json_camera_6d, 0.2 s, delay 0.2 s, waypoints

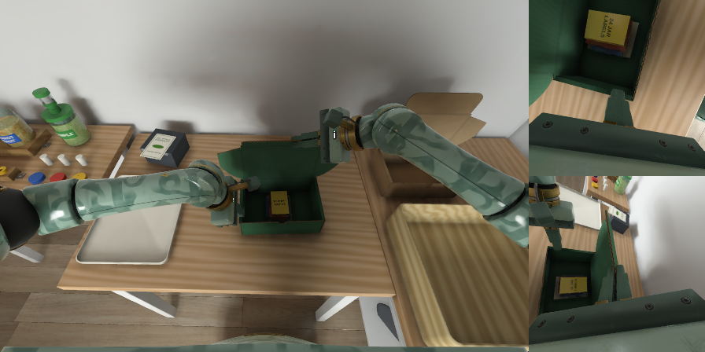R 79 -82 565, -74 1 67, -3 -100 -1, 3. L -68 99 641, 26 40 88, 4 90 -43, 0. Base. Head 0 52. Camera 653, 0 -62 -78
{"right": {"position": [0.079, -0.082, 0.565], "rotation": [-0.673, 0.028, -0.739, -0.029, -1.000, -0.012], "gripper": 0.003}, "left": {"position": [-0.068, 0.099, 0.641], "rotation": [0.965, -0.144, -0.220, 0.037, 0.903, -0.428], "gripper": 0.000}, "base": [0.000, 0.000, 0.000], "head": [0.000, 0.902]}

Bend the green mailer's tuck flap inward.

{"right": {"position": [0.078, -0.065, 0.575], "rotation": [-0.665, 0.373, -0.647, -0.019, -0.875, -0.484], "gripper": 0.003}, "left": {"position": [-0.069, 0.105, 0.648], "rotation": [0.967, -0.143, -0.210, 0.037, 0.898, -0.439], "gripper": 0.000}, "base": [0.000, 0.000, 0.000], "head": [-0.002, 0.902]}
